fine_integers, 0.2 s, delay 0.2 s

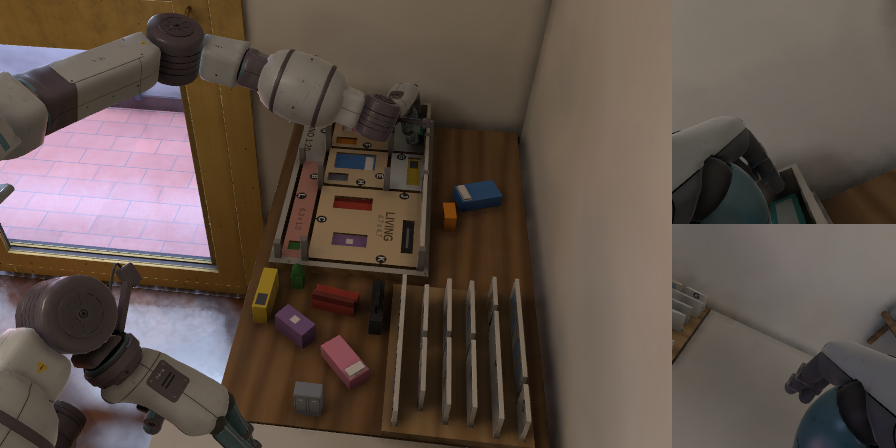R 651 -74 250, 0 -1 -100, 100 -5 0, 119, tips 21 -14 152, 30 130 154, 6 130 155. L 680 943 50, 19 44 -88, 18 -89 -41, 41, tips 21 -15 153, 22 -99 155, 9 -54 92. Base. Camera 947 -425 1042, -23 68 -70, 95 33 0
65129,-7420,24978,22736,21575,-14,11900,2129,-1355,15192,2994,12956,15361,574,13024,15452,67980,94254,4965,-26718,-1884,-3123,4140,2131,-1473,15335,2150,-9914,15454,878,-5391,9237,0,0,0

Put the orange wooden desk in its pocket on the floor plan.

65125,-7422,24978,22735,21576,-14,11900,2125,-1353,15192,2996,12954,15362,572,13023,15453,68064,93337,7317,-26748,-1861,-3016,3970,2122,-1625,15337,2142,-9937,15454,880,-5393,9251,-10,11,-2
